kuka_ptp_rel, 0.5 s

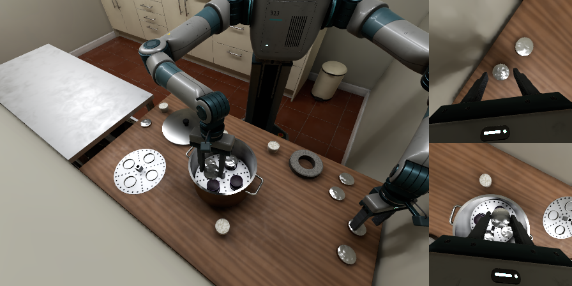R joints 85 35 -84 86 -103 88 -120, 728 -231 983, 17 -3 -98, -18 -98 0, 57. L joints 90 30 -116 62 94 -61 53, 794 314 861, 17 6 -98, 33 -94 0, 74. Torso joints 742. Base. Camera 1054 -147 1586, -59 -12 -80, -16 99 -4

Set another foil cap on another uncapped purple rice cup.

R: PTP_REL {A1 -4.99, A2 -0.44, A3 -1.78, A4 -1.08, A5 -3.74, A6 -5.06, A7 0.34}
R: GRIP(54.8)
L: PTP_REL {A1 -3.20, A2 -1.70, A3 -1.36, A4 -3.43, A5 0.49, A6 3.32, A7 -1.07}
SET_torso({t1 0.9})
